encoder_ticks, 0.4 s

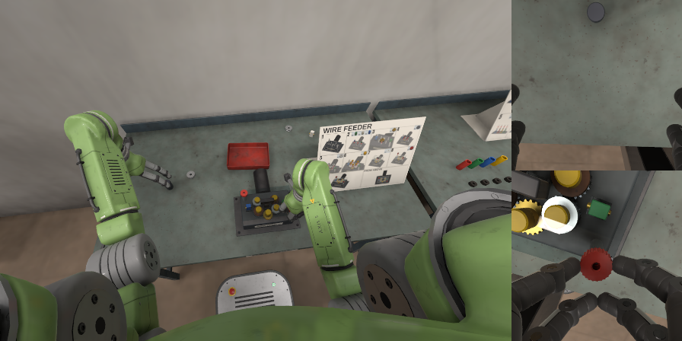R joints -4 -60 80 85 131 133 -156, 331 -181 130, 0 0 -100, 35 -94 0, 25, tips 18 -20 146, 18 21 146, -18 7 146, -18 -7 147. L joints 16 -22 93 42 120 148 -167, 467 311 222, 0 0 -100, 0 -100 0, 126, tips 18 74 147, 18 -74 147, -18 -74 147, -18 74 147. Torso joints 830. Base. Head -8 58. Camera 100 -9 812, 52 -7 -85, -14 -99 0
2005,1366,2962,3013,3536,3563,277,25,18,-20,146,18,21,146,-18,7,146,-18,-7,147,2234,1795,3105,2527,3412,3733,153,126,18,74,147,18,-74,147,-18,-74,147,-18,74,147,830,0,0,2048,1956,2708

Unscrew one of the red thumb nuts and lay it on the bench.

1982,1409,2901,3056,3504,3610,592,44,18,-30,146,18,29,146,-18,26,146,-18,-26,146,2234,1796,3104,2527,3412,3733,153,126,18,74,147,18,-74,147,-18,-74,147,-18,74,147,830,0,0,2048,1955,2706
